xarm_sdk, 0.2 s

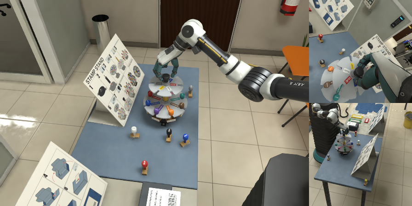R 560 -435 256, 0 0 -100, 82 57 0, 36, tips 15 21 124, 24 73 125, 7 73 125, -10 41 66, -21 39 59. Base. Camera 303 319 888, 27 -65 -71, -93 -37 -1
arm.set_servo_cartesian([560.0, -434.9, 255.7, -179.8, 0.0, 125.1])
arm.set_gripper_position(322)
arm.move_thumb(14.8, 21.3, 124.0)
arm.move_index(24.1, 72.8, 125.3)
arm.move_middle(6.7, 72.5, 125.5)
arm.move_ring(-10.1, 40.5, 66.1)
arm.move_little(-21.1, 39.4, 59.4)
base.move(0.0, 0.0, 0.0)

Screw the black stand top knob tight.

arm.set_servo_cartesian([560.9, -435.8, 255.5, -179.8, -0.1, 145.6])
arm.set_gripper_position(323)
arm.move_thumb(14.6, 21.6, 124.0)
arm.move_index(24.0, 72.9, 125.3)
arm.move_middle(5.9, 72.0, 125.4)
arm.move_ring(-10.2, 40.6, 65.5)
arm.move_little(-20.6, 38.7, 59.7)
base.move(0.1, 0.0, 0.0)
